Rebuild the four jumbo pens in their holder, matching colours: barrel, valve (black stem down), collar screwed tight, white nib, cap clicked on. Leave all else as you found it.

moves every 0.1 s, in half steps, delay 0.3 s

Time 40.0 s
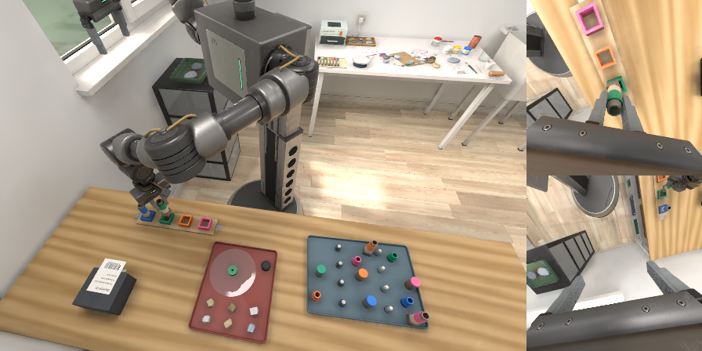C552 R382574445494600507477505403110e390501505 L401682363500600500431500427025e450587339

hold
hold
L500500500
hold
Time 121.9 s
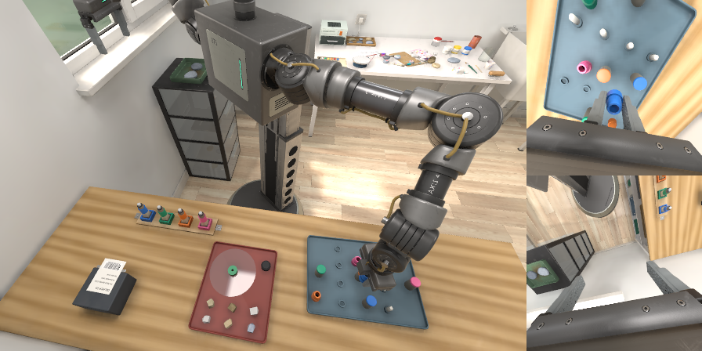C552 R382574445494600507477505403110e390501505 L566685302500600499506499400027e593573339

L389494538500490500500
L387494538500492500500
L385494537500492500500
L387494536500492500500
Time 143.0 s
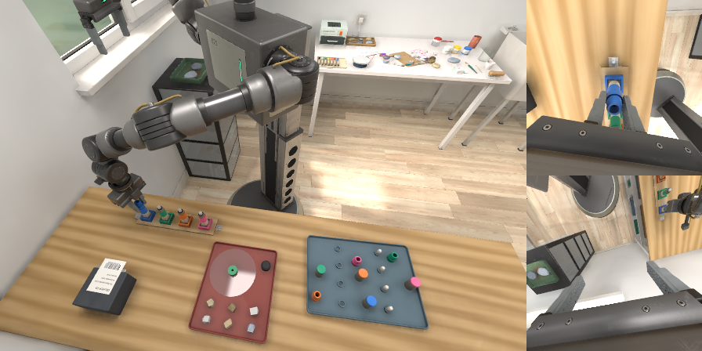C552 R382574445494600507477505403110e390501505 L380687366500600500559500581027e435589363

L498500502500616502500
L498500500500608500500
L500500500500570500500
L500500500500530500500
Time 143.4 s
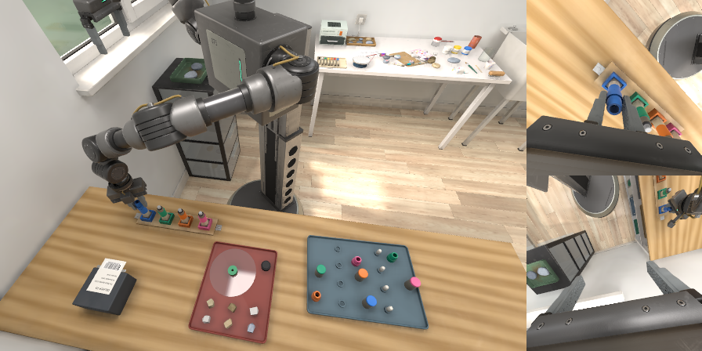C552 R382574445494600507477505403110e390501505 L380687366500600500599500514027e435587363

hold
hold
L500500500500498500510
hold
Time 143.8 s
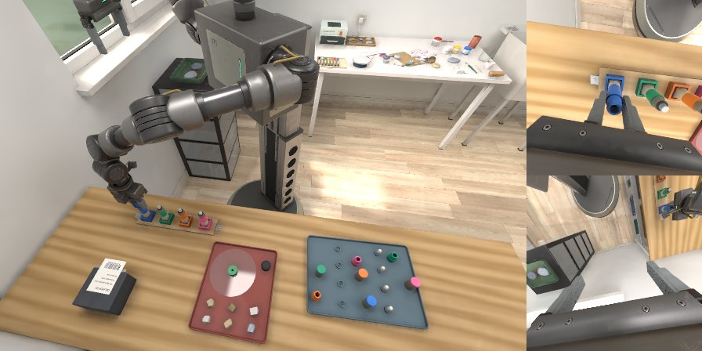C552 R382574445494600506477505403110e390501505 L380687366500600500596500473027e434585363

L500500500500500500500
hold
L500500500500492500500
L500500500500454500500
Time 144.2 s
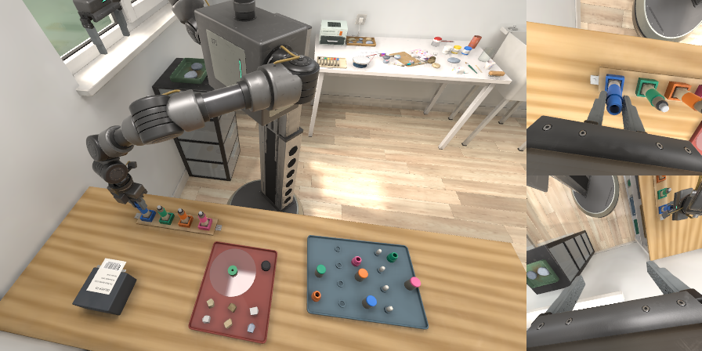C552 R382574445494600507477505403110e390501505 L380687366500600500596500473037e434585364

L500500500500412500500
L500500500500388500500
L500500500500384500500
L500500498500382500500
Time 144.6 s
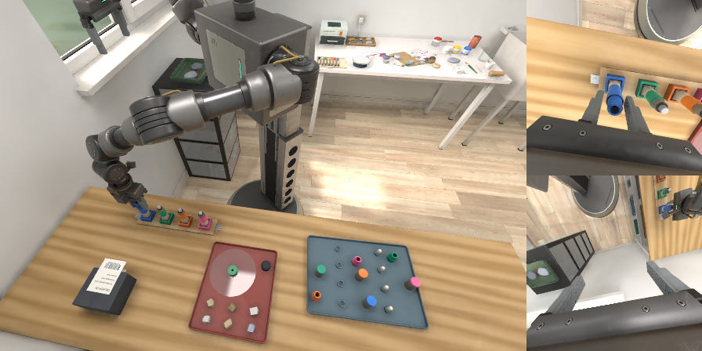C552 R382574445494600507477505403110e390501505 L380687366500600500600500492037e435587363

L502500498500382500500
L502500500500382500500
L500500500500382500500
L500500500500382500500
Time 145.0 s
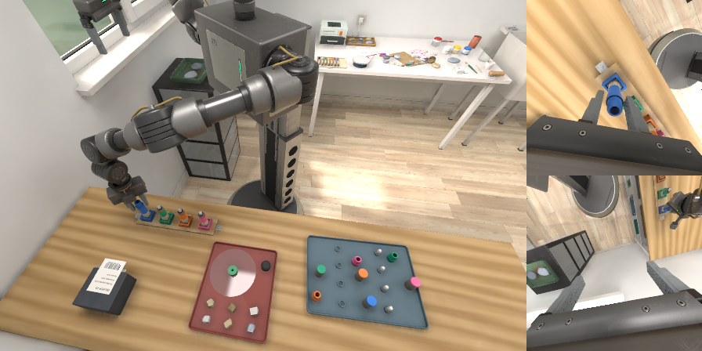C552 R382574445494600506477505403110e390501505 L380687366500600500575500566037e436592362

L500500500498382500500e502512502
L502500500500382500500
L500500500500382500500e498500502
L500500498500382500500e498500502
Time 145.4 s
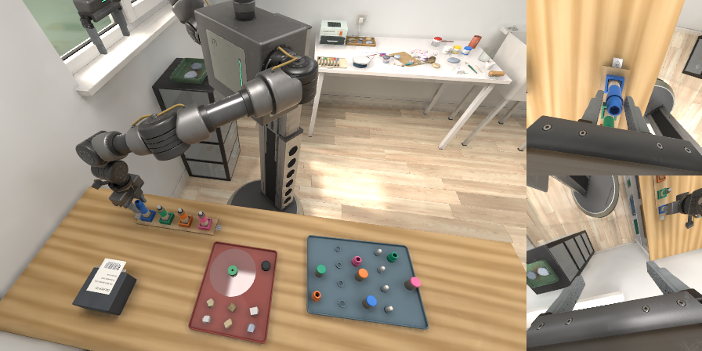C552 R382574445494600506477505403110e390501505 L380687366500600500503500600037e437597361

L500500502500382500500e494494503
L500500500500380500500
L500500500500382500500e500500500
L502500500500382500500e496500500
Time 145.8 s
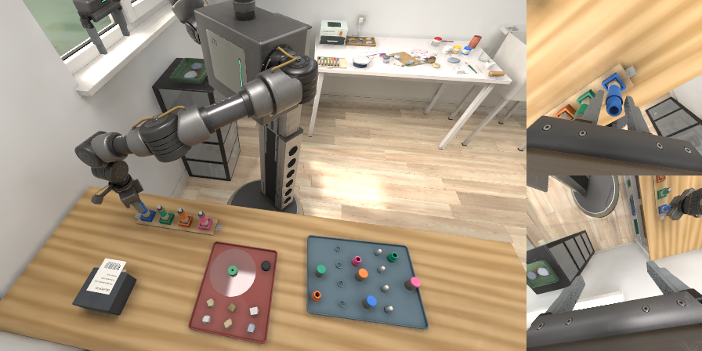C552 R382574445494600507477505403110e390501505 L380687366500600500430500571037e436597362

L502500500500382500500e496496500
L500498500500382500500e498498502
L500500500500380500500e498498502
L500500500500380500500
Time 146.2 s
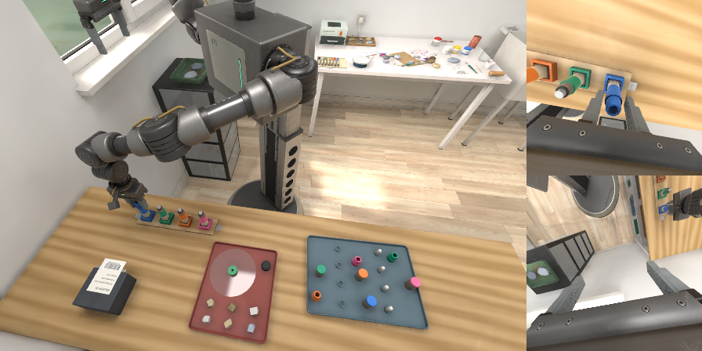C552 R382574445494600507477505403110e390501505 L380688366500600500400500497037e437597362

L500500500500382500500e500504502
L502500500500382500500e500498500
L500500500500384500500e500496502
L502498500502382500500e498498498
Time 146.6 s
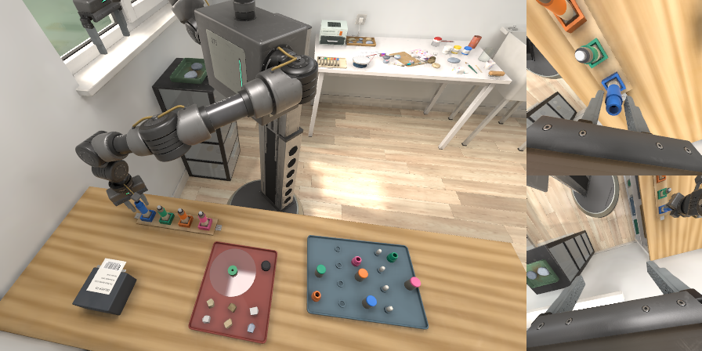C552 R382574445494600506477505403110e390501505 L380687366500600500434500425037e436597362

L500498500500386500500
L500500500500408500500e500500500
L500502502500436500500
L500500500500468500500
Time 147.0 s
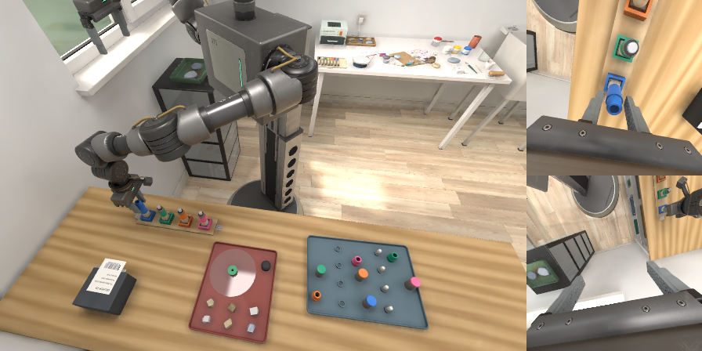C552 R382574445494600507477505403110e389501505 L380687366500600500508500400037e436597362

hold
L502500500
L500500500500500500463
hold
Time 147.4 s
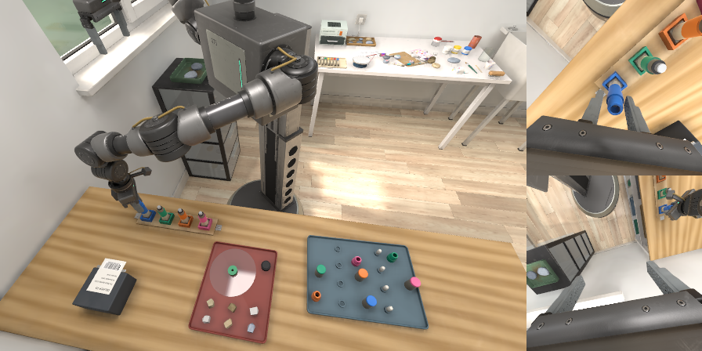C552 R382574445494600506477505403110e390501505 L380687366500600500546500411037e436597362

L500500500
hold
hold
hold
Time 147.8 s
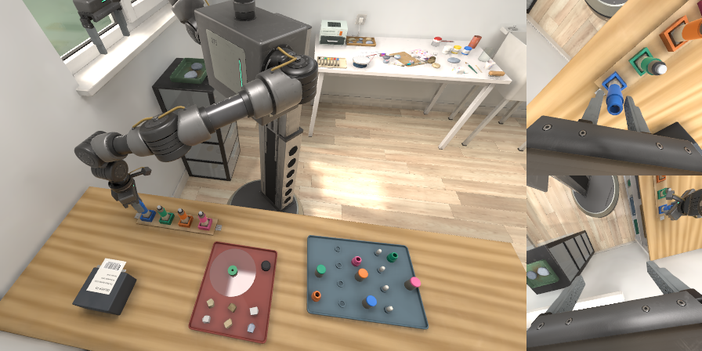C552 R382574445494600507477505403110e390501505 L380688366500600500546500411031e436597362

L500498500500508500500
L500498500500544500500
L500500500500586500500e498478498
L500500500500610500500
L500500500500614500500
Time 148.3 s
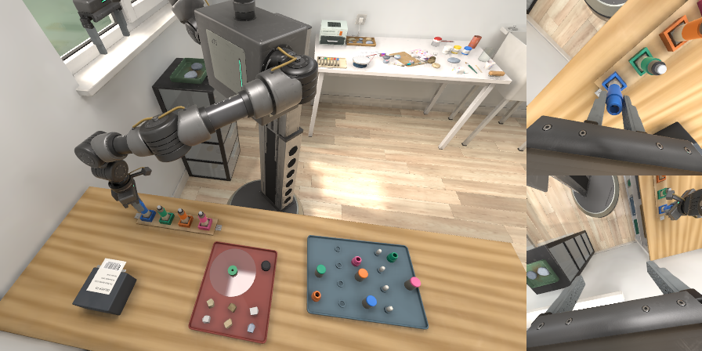C552 R382574445494600507477505403110e390501505 L380687366500600500542500409027e436597362

L500500500500616500500
L500500500500616500500
L500500500500616500500
L500500500500616502500e498488498
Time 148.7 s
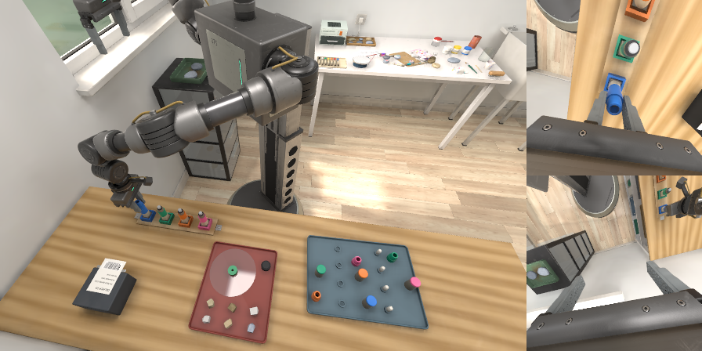C552 R382574445494600506477505403110e390501505 L380688366500600500471500404027e436592362

L500500500500616502500e502496496
L500500498500616502500e500502496
L500500498500616500500e500498502
L498500498500614502500e498500498
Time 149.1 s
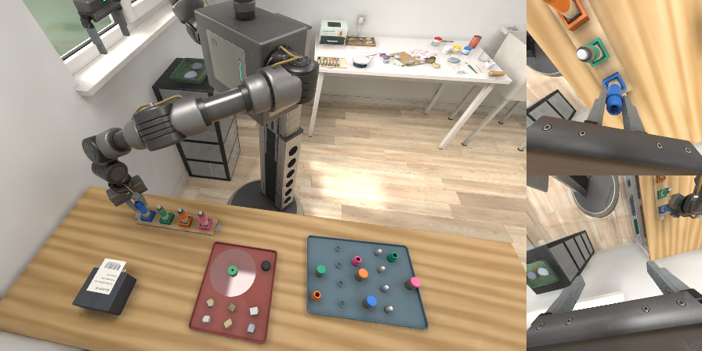C552 R382574445494600507477505403110e390501505 L380688366500600500411500454027e435590362

L500500500498614502500e498500498
L500500500500616502500e498500498
L500500500500616500500e498500502
L498500500500616500500e500500502
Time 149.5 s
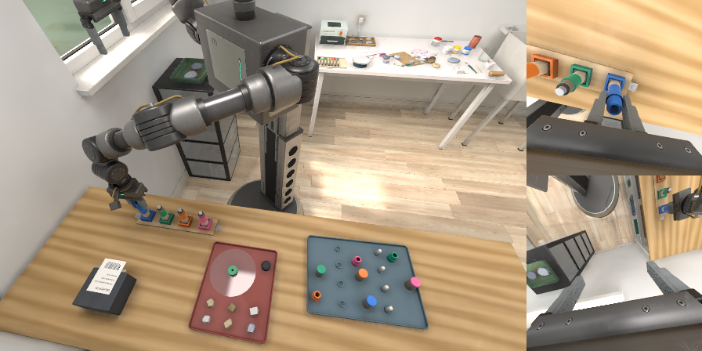C552 R382574445494600506477505403110e390501505 L380688366500600500405500531027e435590362

L498500500500616502500e500500496
L498500500500616502500e500498496
L498500500500614502500e505502494
L498500500500616500500e502502500
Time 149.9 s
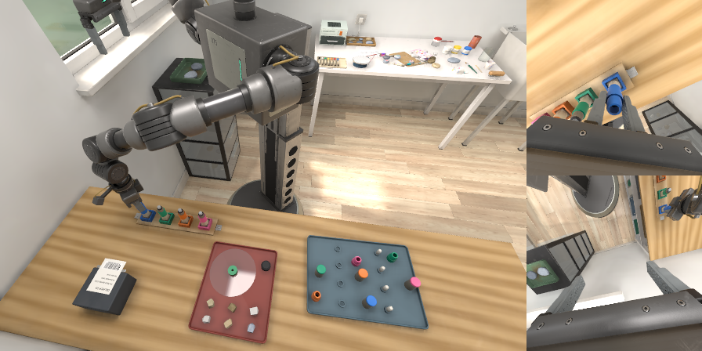C552 R382574445494600507477505403110e390501505 L380688366501600500456500590027e435590363

L500500500502616500500e498500498
L500500502502618500500e502498498
L500500500500616502500e498498496
L500500500500610500500e498500502
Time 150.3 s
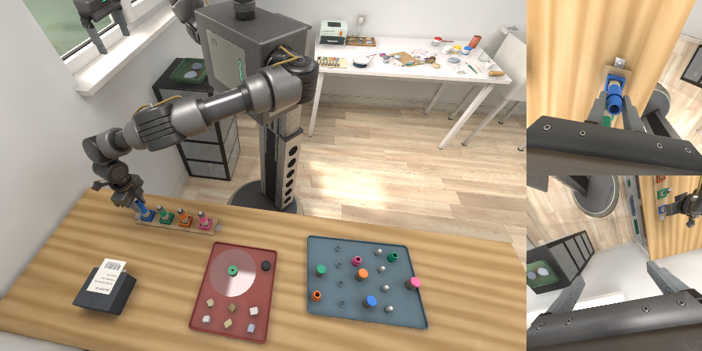C552 R382574445494600506477505403110e390501505 L380688366501600500533500594027e435590363

L500500498500574500500
L500500500500532500500
hold
hold
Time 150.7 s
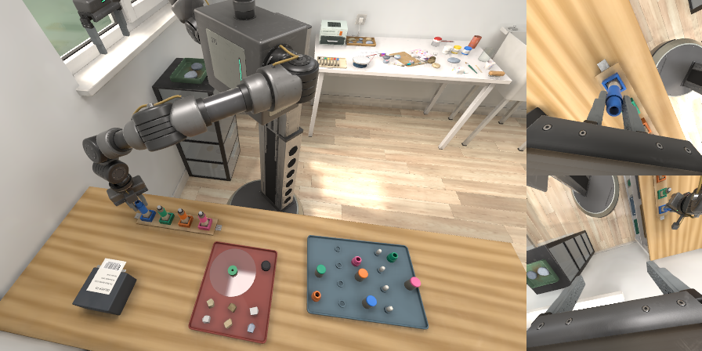C552 R382574445494600506477505403110e390501505 L380688366500600500589500546028e435589362

hold
L500500500500502500510
hold
hold
L500500500500500500500
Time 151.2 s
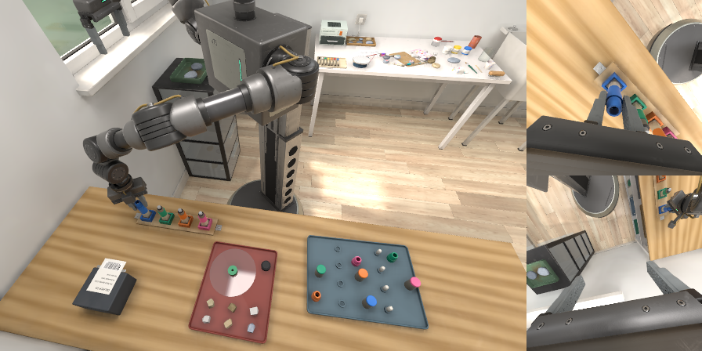C552 R382574445494600506477505403110e390501505 L380688366500600500592500540027e435589362

L500500500500482500500
L500500500500450500500
L500500500500424500500
L500500500500416500500
